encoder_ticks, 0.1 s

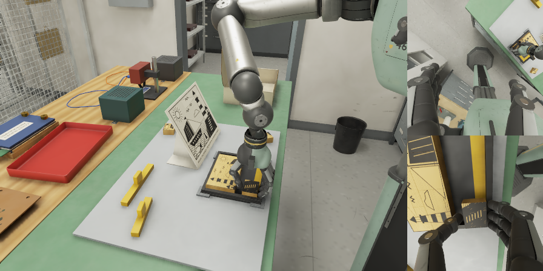R joints 77 48 -114 122 -65 -24 19, 355 -218 46, 0 0 -100, -78 63 0, 47, tips 0 -33 145, 23 32 147, 0 32 147, -23 32 147. L joints 155 36 -101 130 -75 58 -82, 312 127 522, 0 0 -100, 0 -100 0, 126, tips 0 76 145, 23 -74 147, 0 -74 147, -23 -74 147. Torso joints 904. Base. Camera 728 335 611, -32 -79 -52, -92 38 -1
2928,2596,753,3434,1309,1772,2264,47,0,-33,145,23,32,147,0,32,147,-23,32,147,3816,2458,903,3533,1197,2710,1112,126,0,76,145,23,-74,147,0,-74,147,-23,-74,147,904,0,0,2048

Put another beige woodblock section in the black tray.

2926,2568,741,3460,1280,1700,2328,49,0,-34,145,23,33,147,0,34,147,-23,34,147,3816,2458,902,3533,1196,2710,1111,126,0,76,145,23,-74,147,0,-74,147,-23,-74,147,904,0,0,2048
